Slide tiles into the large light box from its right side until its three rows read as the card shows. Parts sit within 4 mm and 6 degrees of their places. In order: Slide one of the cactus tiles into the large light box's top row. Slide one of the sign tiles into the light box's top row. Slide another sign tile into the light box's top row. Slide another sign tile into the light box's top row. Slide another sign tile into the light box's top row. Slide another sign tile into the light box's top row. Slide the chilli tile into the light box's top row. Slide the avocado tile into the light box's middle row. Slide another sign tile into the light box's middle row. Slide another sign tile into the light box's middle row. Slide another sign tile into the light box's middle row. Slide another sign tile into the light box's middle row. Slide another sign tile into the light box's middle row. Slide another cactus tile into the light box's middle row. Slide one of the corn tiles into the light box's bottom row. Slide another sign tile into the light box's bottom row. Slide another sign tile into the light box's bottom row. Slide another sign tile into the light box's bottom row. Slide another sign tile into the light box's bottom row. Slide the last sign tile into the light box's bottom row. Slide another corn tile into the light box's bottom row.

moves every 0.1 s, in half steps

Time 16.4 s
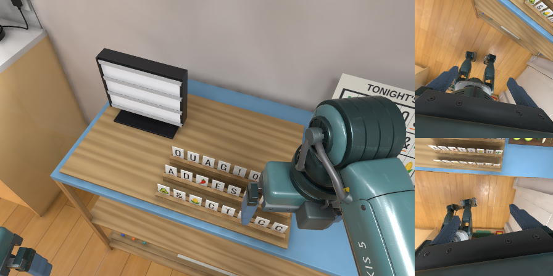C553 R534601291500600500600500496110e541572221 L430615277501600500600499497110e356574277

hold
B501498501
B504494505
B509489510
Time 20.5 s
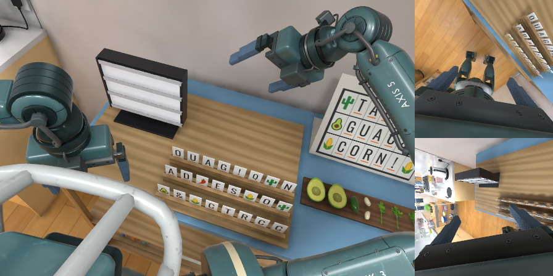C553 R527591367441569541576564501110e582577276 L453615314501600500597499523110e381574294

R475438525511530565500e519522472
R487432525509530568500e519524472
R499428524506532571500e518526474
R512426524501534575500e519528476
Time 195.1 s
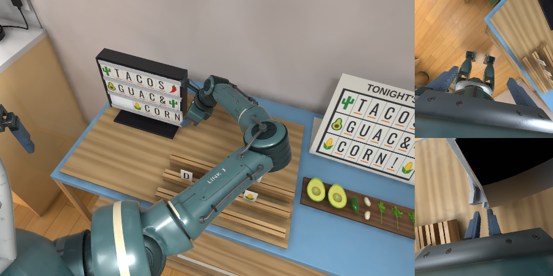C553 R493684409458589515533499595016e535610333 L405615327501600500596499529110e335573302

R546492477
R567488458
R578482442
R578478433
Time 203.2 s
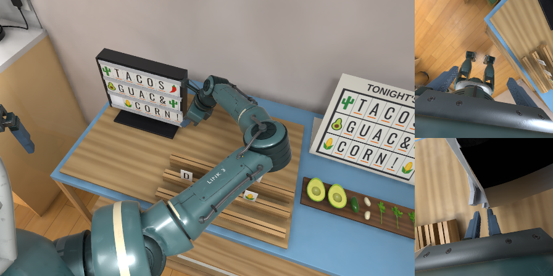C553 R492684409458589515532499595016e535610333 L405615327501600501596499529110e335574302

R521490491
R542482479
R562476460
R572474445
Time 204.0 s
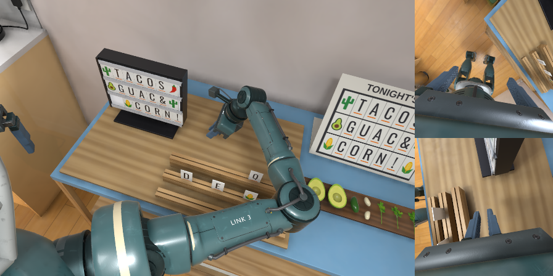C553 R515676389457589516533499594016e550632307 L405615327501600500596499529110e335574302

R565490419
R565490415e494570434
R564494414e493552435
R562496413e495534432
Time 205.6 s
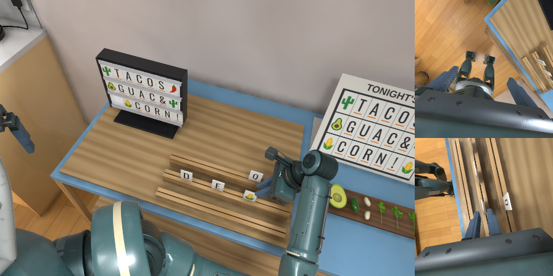C553 R548680341457589514533500595016e544655268 L405615327501600501596499529110e335573302

R500536500
R500528500
R500514500
hold
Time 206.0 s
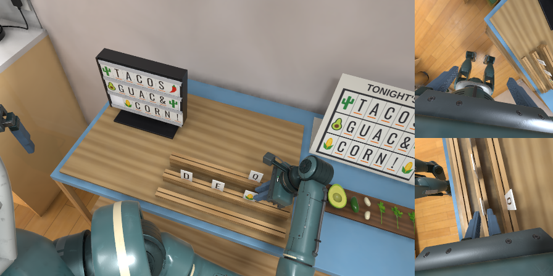C553 R548685341457589514533500595016e543657267 L405615327501600501596499529110e335573302

R500500500
hold
R500500500500502500484
hold
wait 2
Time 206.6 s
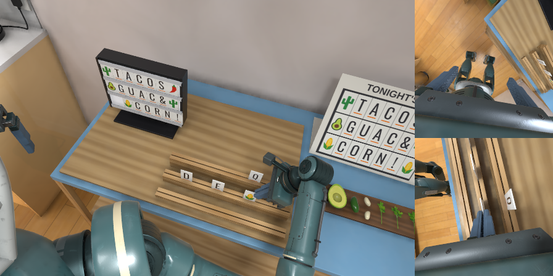C553 R548685341457589515534500594002e543657267 L405615327501600501596499529110e335573302

R500496500
R500476500
R498452504
R492428516
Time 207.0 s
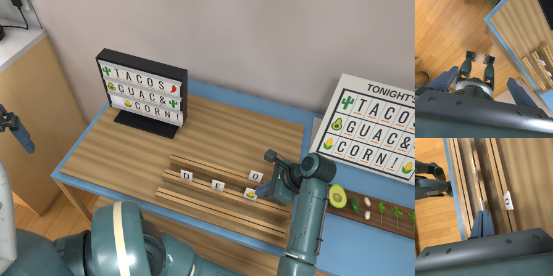C553 R548680342457589515534500594001e544656268 L405615327501600501596499529110e335573302

R484414535
R474424558e526458561
R464446581e524452569
R458472593e520452574
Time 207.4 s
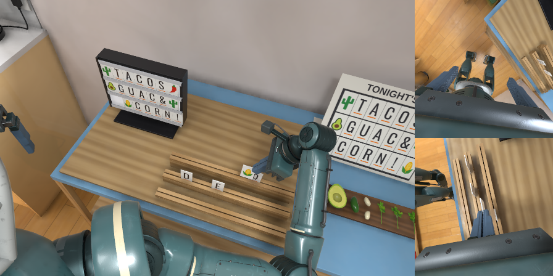C553 R542665354457589515533500594001e549648280 L405615327500600501596499529110e335573302

R453488597500500500500
R449502597
R449510597
R446518598
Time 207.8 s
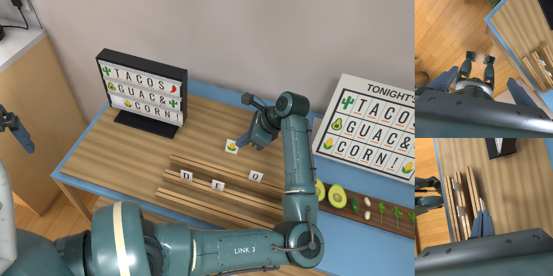C553 R532664375457589514533501594001e551638296 L405615327500600501596499529110e335574302

R443524595503500499500
R441528591
R438530587502500501500
R435534581
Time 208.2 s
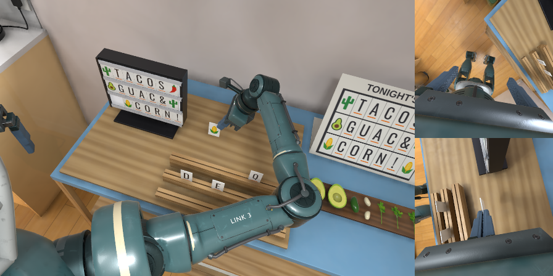C553 R519669395458590514533500595001e548624312 L405615327500600501596499529110e335574302

R432534573e461436579
R438528553e463448562
R453520534e470464543
R474512516
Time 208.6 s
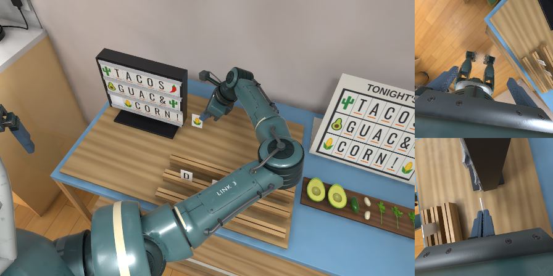C553 R506675407458590515532499595001e541612326 L405615327500600501596499529110e335574302

hold
hold
R500500500
R497502501
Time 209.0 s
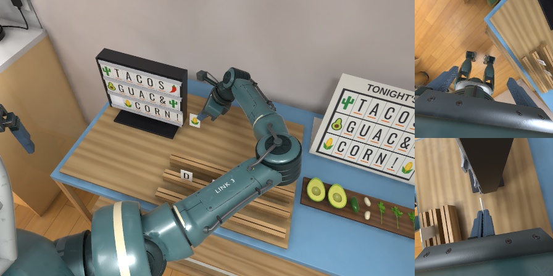C553 R505676408458589516533499594001e540612326 L405615327500600501596499529110e335574302

R489508503
R481512506
R477512508
R478508507
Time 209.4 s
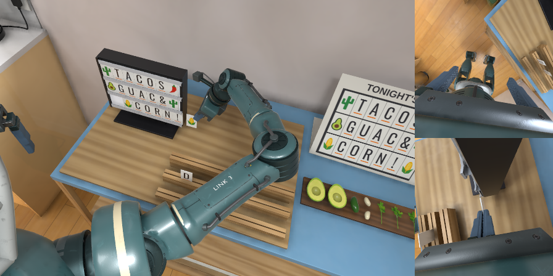C553 R502678409458589516533499595001e539611329 L405615327501600501596499529110e335574302

R478502507
R476500508
R476500508
R478500507
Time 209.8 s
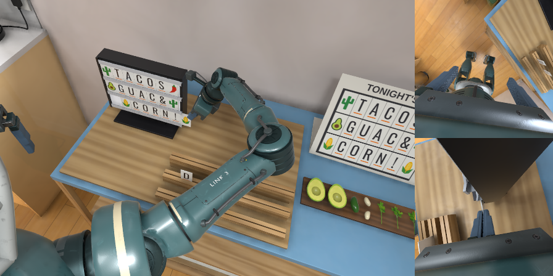C553 R497678411458589516533499595001e536610331 L405615327501600501596499529110e335574302

R477500508
R477502508
hold
hold
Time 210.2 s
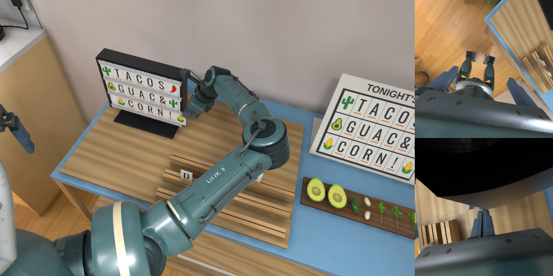C553 R493678412458589516533499595001e534609333 L405615327501600501596499529110e335574302

hold
R500502500498500499515
hold
hold
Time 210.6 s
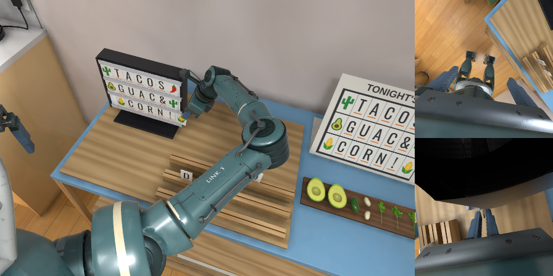C553 R493678412458590515533499595015e534609334 L405615327501600500596499529110e335574302

hold
R500498500
hold
R511506497503500504500
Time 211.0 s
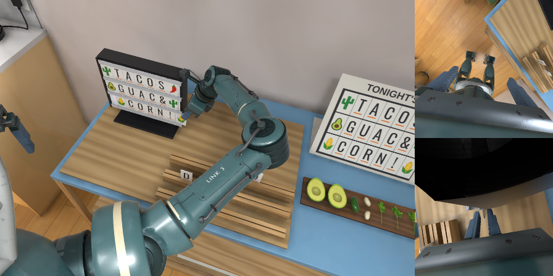C553 R493678412458589515533499595016e534609334 L405615327501600501596499529110e335574302

R528516490504500509500
R532524478504500514500e527520469
R515526472505500516500e527524469
R494522477504500514500e519518476
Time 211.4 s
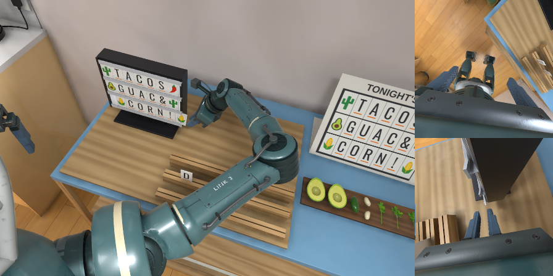C553 R497683407449584518533499594016e539613328 L405615327501600501596499529110e335574302

R480514492503500508500
R473504504
R473502508
R481500506
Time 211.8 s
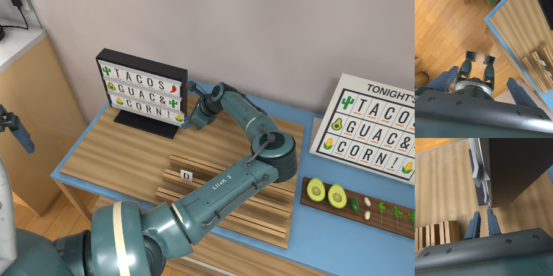C553 R492685408448583519533499595016e539613329 L405615327501600501596499530110e335574302

hold
R499500502
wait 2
R496500500
R491500500
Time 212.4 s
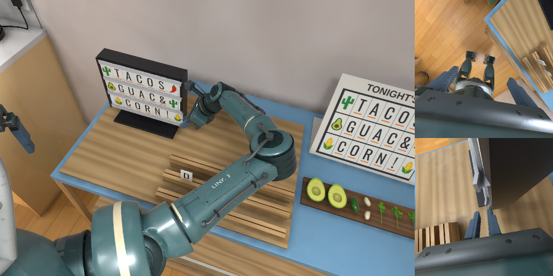C553 R491684408448583519533499594016e538613330 L405615327501600501596499529110e335574302

R487500502
R487502502
R489500503
R492500503
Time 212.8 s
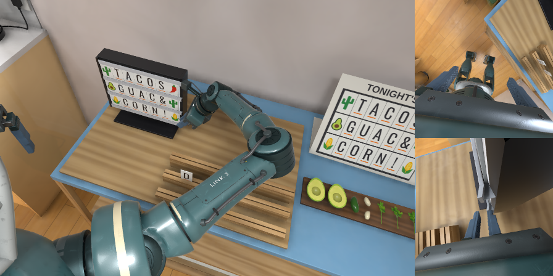C553 R489684409448583519533499594016e537612331 L405615327501600501596499529110e335574302

hold
hold
hold
R510498494
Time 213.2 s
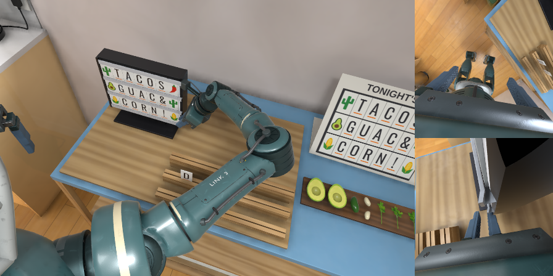C553 R488684409448583519533499595016e537612331 L405615327501600501596499529110e335574302

R525496486
R540494476
R544492473
R530494482
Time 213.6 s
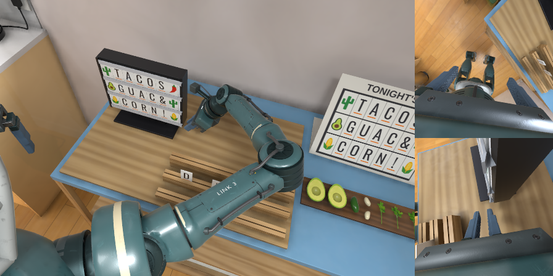C553 R496683404448583519533499594016e542615325 L405615327501600501596499529110e335574302

hold
hold
hold
R520482474500500500540
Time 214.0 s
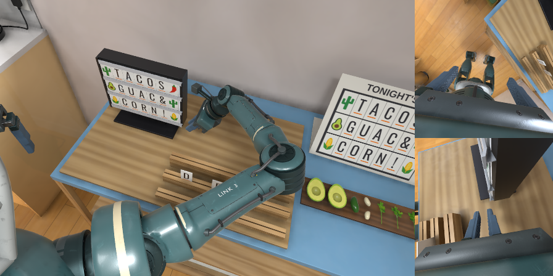C553 R497683403448583519533499595016e543615323 L405615327501600500596499530110e335574302

R538464450500500500540
R540446437500500500540
R530434439501498498540
R521426443501500498540
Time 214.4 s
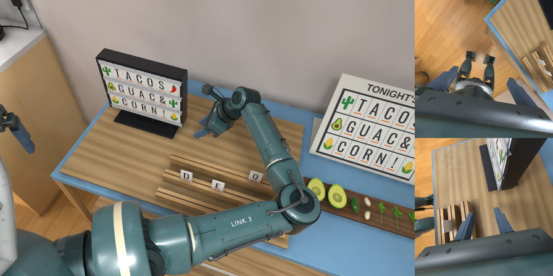C553 R504671390448583519533499595049e549630308 L405615327501600500596499529110e335574302

R516418448499500497540e505542464
R511410454498500499540
R505408460498500499540
R502406470500500500538
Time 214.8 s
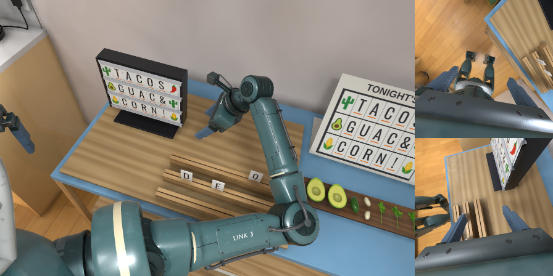C553 R506651381448583519533499594085e550636303 L405615327501600500596499529110e335573302

R500410478
R499424486498498499500
R499446493
R499472497
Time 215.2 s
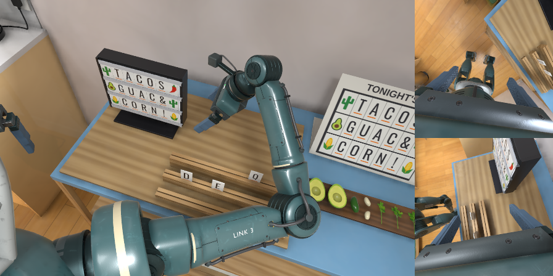C553 R506637378448583519533499595110e550632307 L405615327501600500596499530110e335573302

R500492500
hold
hold
hold
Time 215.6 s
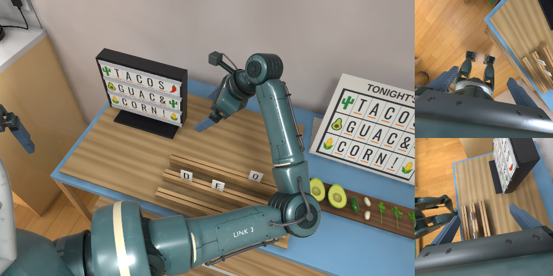C553 R506636378448583518532499595110e550631307 L405615327501600501596499529110e335573302

hold
hold
hold
hold
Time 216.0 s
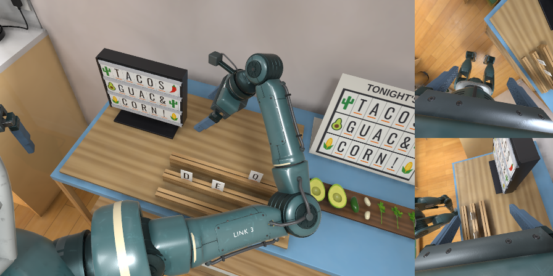C553 R506637378448583518532499595110e550631307 L405615327501600501596499529110e335573302

done
